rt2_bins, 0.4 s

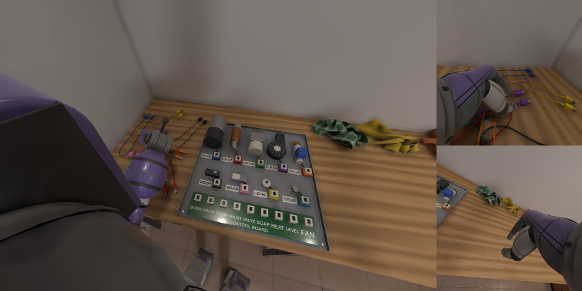R 368 -477 1123, 0 0 -100, 100 0 0, 13, tips 15 27 124, 15 66 125, 6 44 74, -10 40 66. L 374 501 891, 64 23 -73, 33 -94 0, 13, tips 15 -27 124, 15 -66 125, 6 -44 74, -10 -41 66. Base. Head 28 52. Camera 95 35 1406, 54 29 -79, 47 -88 0

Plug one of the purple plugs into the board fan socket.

0 128 128 128 128 128 128 220 128 128 128 128 128 128 128 128 128 128 128 128 128 128 124 128 128 128 221 128 128 128 128 128 128 128 128 128 128 128 128 128 128 128 128 128
